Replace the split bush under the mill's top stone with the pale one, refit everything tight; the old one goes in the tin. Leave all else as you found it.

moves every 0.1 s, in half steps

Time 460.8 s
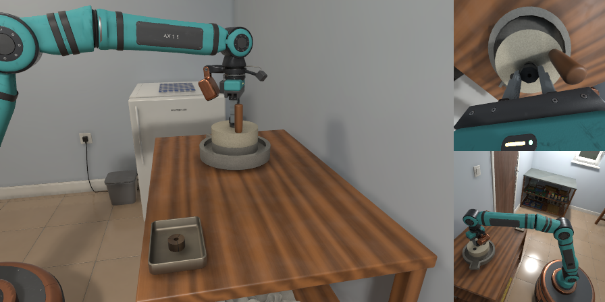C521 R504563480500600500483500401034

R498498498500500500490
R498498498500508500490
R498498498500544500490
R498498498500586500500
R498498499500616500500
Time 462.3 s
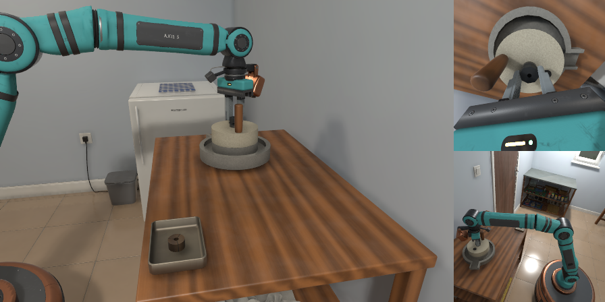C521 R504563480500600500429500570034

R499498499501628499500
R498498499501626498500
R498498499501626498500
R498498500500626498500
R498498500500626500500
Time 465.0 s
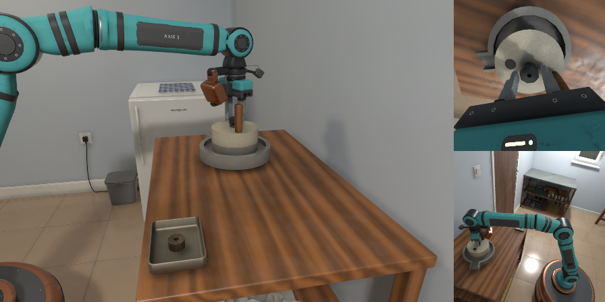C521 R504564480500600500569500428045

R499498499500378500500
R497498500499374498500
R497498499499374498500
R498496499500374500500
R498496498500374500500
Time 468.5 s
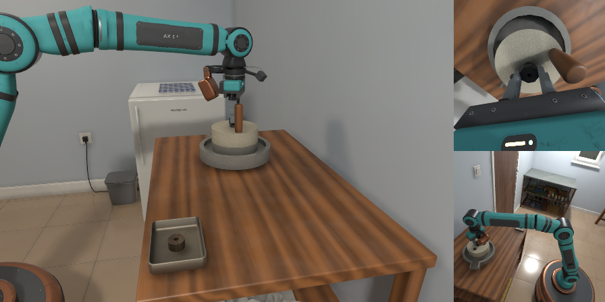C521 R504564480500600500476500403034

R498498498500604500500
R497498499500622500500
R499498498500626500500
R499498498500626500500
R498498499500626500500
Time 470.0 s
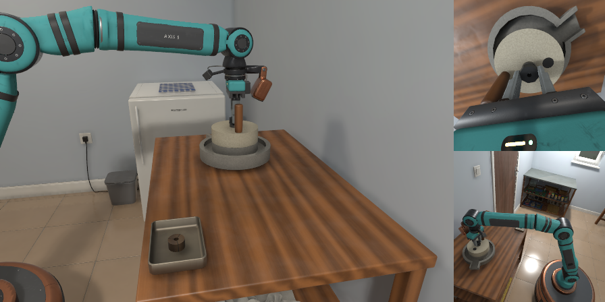C521 R504564480500600500490500599034

R498498500500626500500
R498498498500626500500
R498498499500626500500
R497498499500626500500
R497498500500626500500
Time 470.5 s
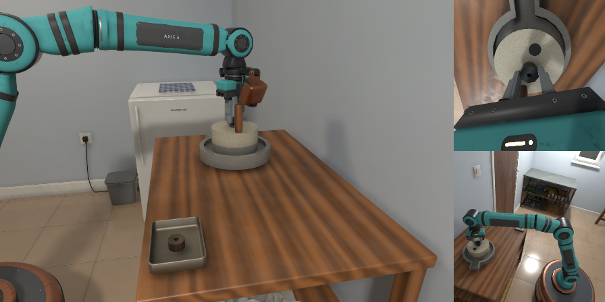C521 R504564480500600500583500556034

R498498499500626500500
R498498499500626500500
R498498499500626500500
R498498500500626500500
R498498500500626500500
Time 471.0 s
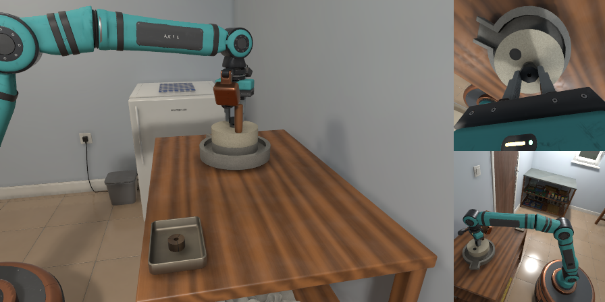C521 R504564480500600500593500462034

R498498499500626500500
R497498499500604500500
R499498498500562500500
hold
hold
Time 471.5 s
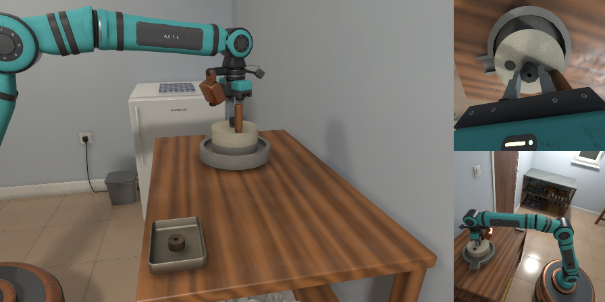C521 R504564480500600500558500418034

hold
R498498499500500500511
hold
hold
hold
R498496499500492500500
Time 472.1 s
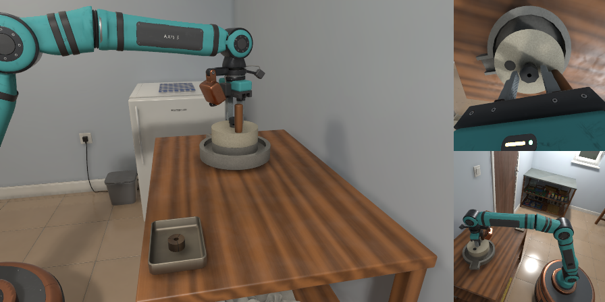C521 R504564480500600500558500418045

R498496499500456500500
R498498499500414500500
R498498499500384500500
R497498500500376500500
R497496499500374500500
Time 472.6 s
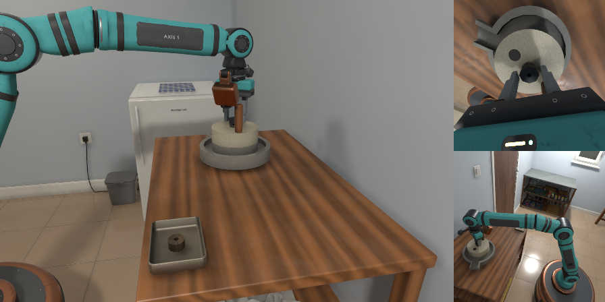C521 R504564480500600500597500476045

R497496499500374500500
R500496498500374498500
R500498500500374498500
R498498500500374498500
R498498499500374500500
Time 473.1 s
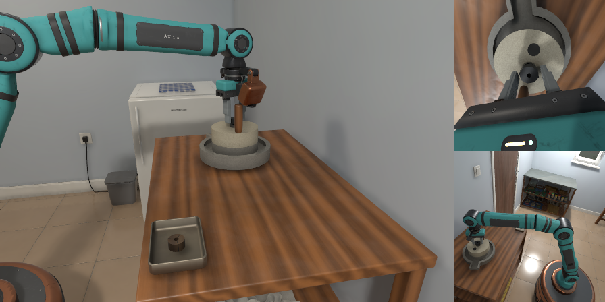C521 R504564480500600500574500567045

R498498499500374500500
R499496499500374500500
R497498499500374500500
R497496499500374500500
R498498498500374500500
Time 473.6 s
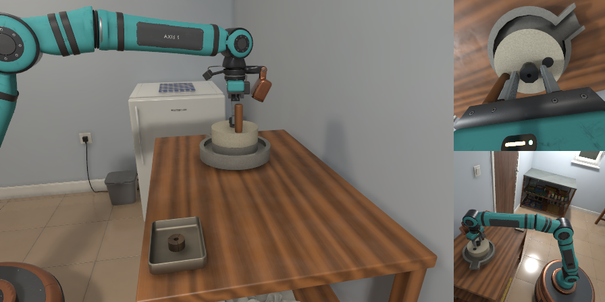C521 R504564480500600500495500600045

R498496498500374500500
R499498498500374500500
R498496499500374500500
R498498499500374500500
R499498499501380501500
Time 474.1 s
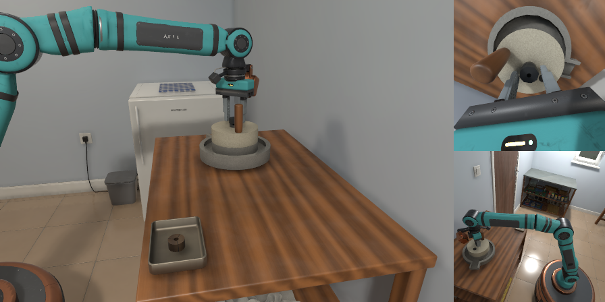C521 R504564480500600499410501543045

R499498498501418502500
R499498498500460500500
R498496500500490500500
R498496498500498500460
R498496498502500500460
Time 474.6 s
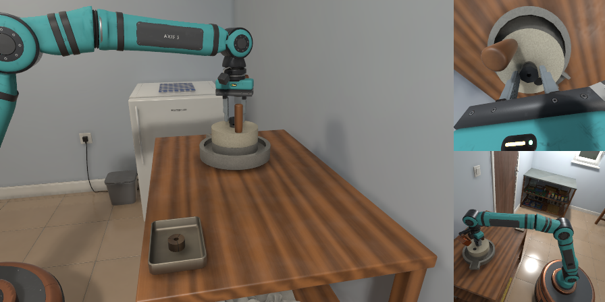C521 R504564480500600500401500516035

R500498498500502500460
hold
R498498498500508500500
R498498498500542500500
R498498498500580500500
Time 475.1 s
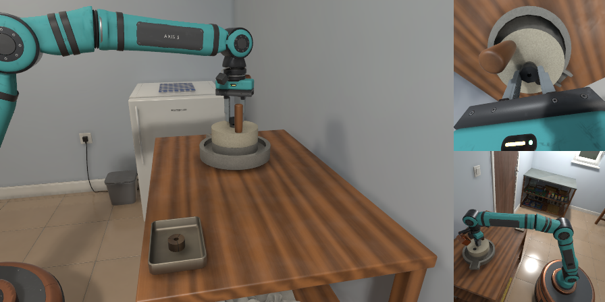C521 R504564480500600500405500530034

R498498499500610500500
R497498499500618500500
R497498499502620499500
R499498499501620499500
R498498499500620500500
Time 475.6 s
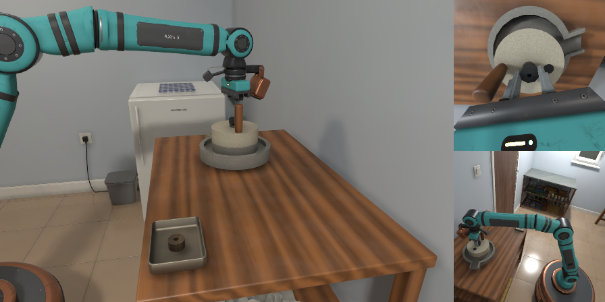C521 R504564480500600500457500590034

R498498499500620500500
R498498499501620498500
R498498500500620498500
R498498498500620500500
R497498499500620500500
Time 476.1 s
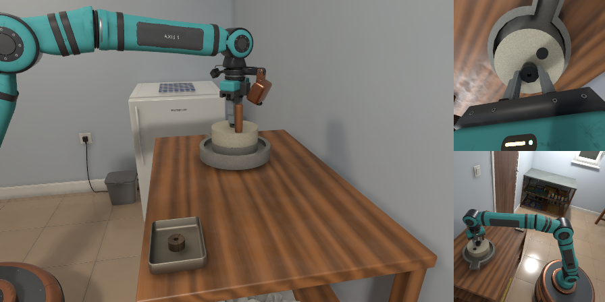C521 R504564480500600500555500584034

R497498499500620500500
R497498500500620500500
R498498499500620500500
R498498499500618500500
R498498499500606500500
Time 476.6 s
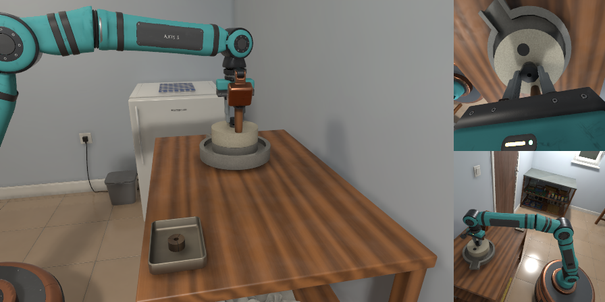C521 R504564480500600500600500507034

R498498500500594500500
R498498500500584500500
R498498500500578500500
R498498501500554500500
R497498499500530500500
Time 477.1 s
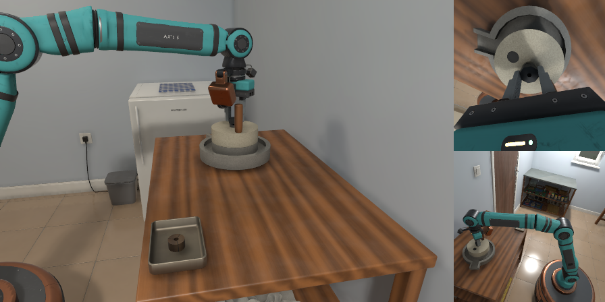C521 R504564480500600500589500455034

hold
hold
hold
R497498499500504500511
hold
hold
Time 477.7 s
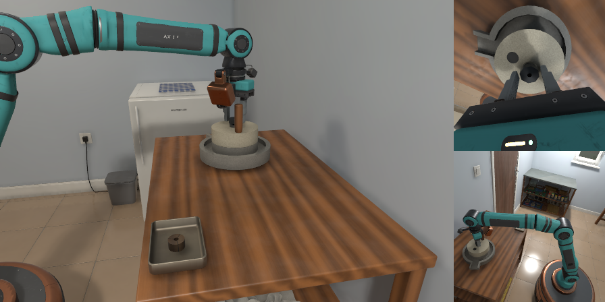C521 R504564480500600500587500451045

hold
R499490498
R499476498
R499454498
R499434498
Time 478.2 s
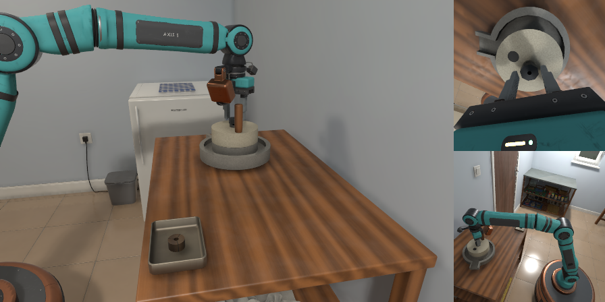C521 R504561480500600500587500451045

R499418498
R497408499
R488404495500500500540
R472404488500500500540
R450414478500500500540
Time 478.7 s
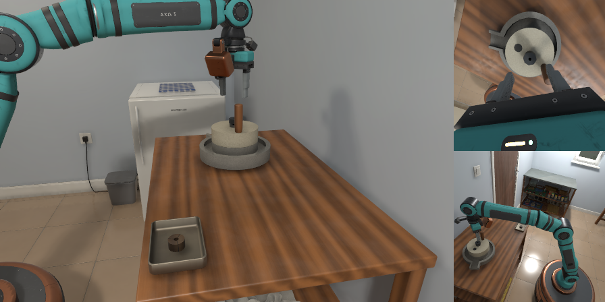C521 R502542479500600500587500451077

R431432468500500500533
R426456466
R437474469
R456486479
hold
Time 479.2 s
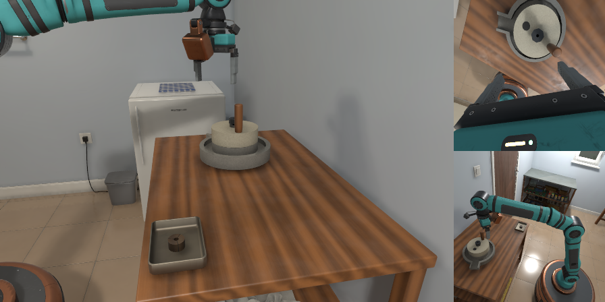C521 R489532473500600500587500451110

hold
hold
hold
hold
hold
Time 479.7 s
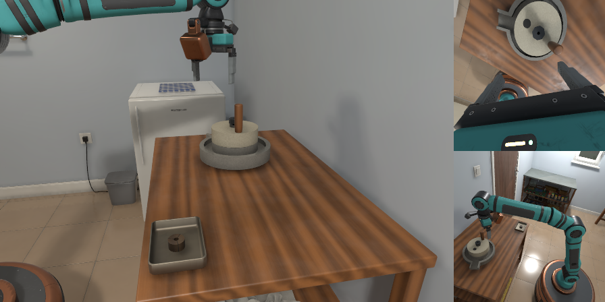C521 R488532473500600500587500451110

hold
hold
hold
hold
hold
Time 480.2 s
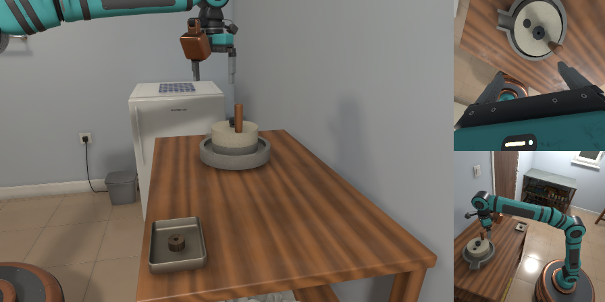C521 R488532473500600500587500451110

done
